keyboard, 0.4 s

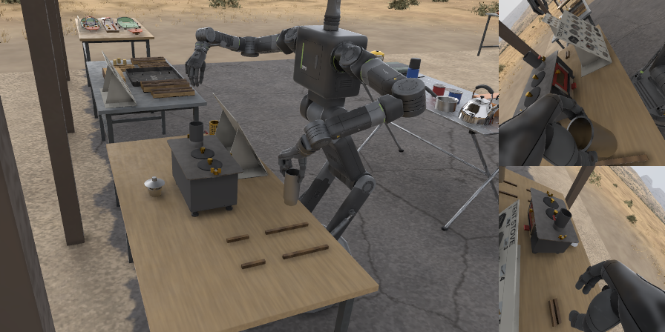R -212 540 1894, 0 100 0, -37 0 -93, 34, tips 15 22 124, 24 71 125, 6 72 125, -10 40 66, -21 39 60. L 181 681 1276, 1 100 0, 62 -1 -78, 48, tips 15 -13 124, 24 -76 125, 6 -76 125, -10 -43 56, -22 -42 50. Base. Camera 883, 2 45 89, 100 -4 0

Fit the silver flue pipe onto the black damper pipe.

R> x1 L> a64 r47 w43 q10 x14
